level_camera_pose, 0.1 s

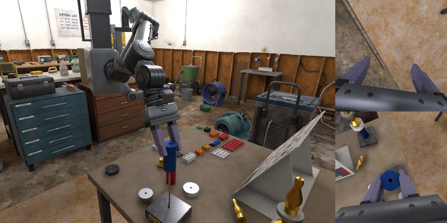R 11 280 471, 28 87 -41, -83 0 -56, 37. L 37 598 1732, 1 100 0, -31 0 -95, 94. Base. Camera 1323, 1 34 94, 100 -1 0
R503570368528587459417500444037 L509650683501600500469500405094 B500500500

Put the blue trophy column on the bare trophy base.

R503572368528587459417500444000
